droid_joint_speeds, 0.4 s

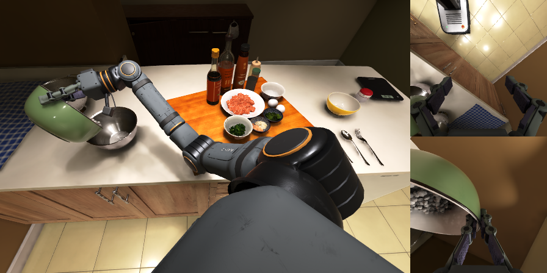R joints 39 4 79 80 -74 1, 670 -34 329, 37 92 -7, -43 25 87, 6. L joints 3 142 113 141 -75 15, 404 338 379, 0 0 -100, 0 100 0, 106. Torso joints 812. Camera 107 -54 639, 41 -45 -79, -74 -67 0

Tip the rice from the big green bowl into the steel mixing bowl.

[-0.06, 0.11, -0.11, 0.44, 0.18, -0.07, 1.00, 0.00, 0.00, 0.00, 0.00, 0.00, 0.00, 0.00, 0.000]
